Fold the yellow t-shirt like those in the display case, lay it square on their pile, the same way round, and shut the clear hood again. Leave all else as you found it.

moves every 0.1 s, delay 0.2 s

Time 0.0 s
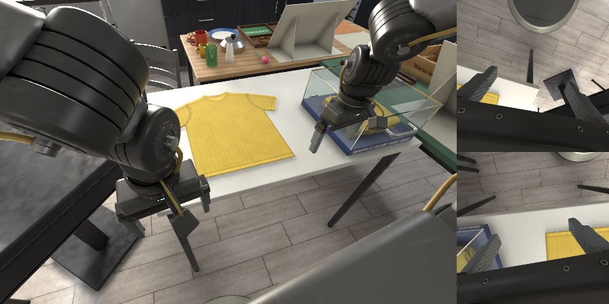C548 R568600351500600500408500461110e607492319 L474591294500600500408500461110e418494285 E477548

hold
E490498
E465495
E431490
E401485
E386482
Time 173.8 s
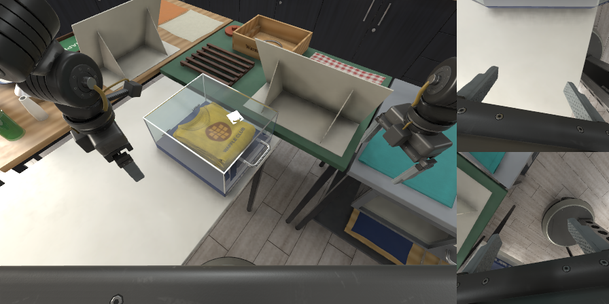C556 R590605318500600500525500403108e640518288 L441597314500600502563501423110e385506310 E500556

L491499499
L497500500
hold
hold
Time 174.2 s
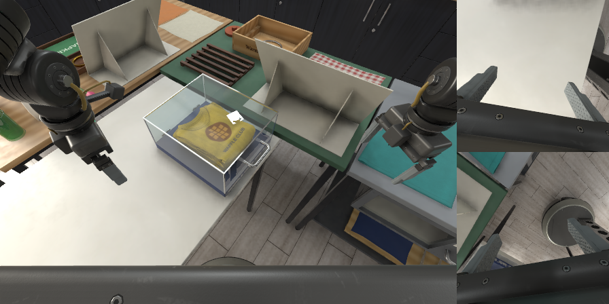C556 R590605318500600500525500403108e640518289 L434597312500600500562500422110e378507304 E500556

hold
hold
hold
hold
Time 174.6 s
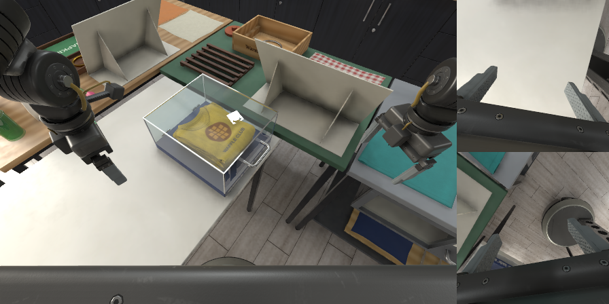C556 R590605318500600500525500403108e640518289 L434597312500600500562500422110e377507304 E500556

hold
hold
hold
hold
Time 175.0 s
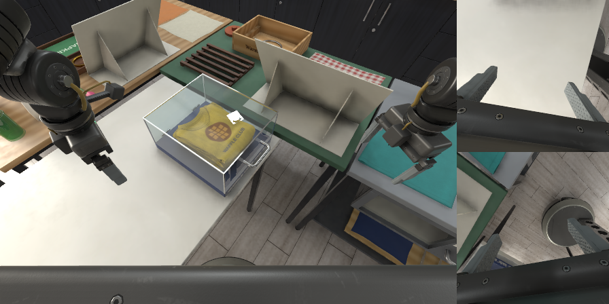C556 R590605318500600500525500403108e640518288 L434597312500600500562500422110e377507304 E500556

done
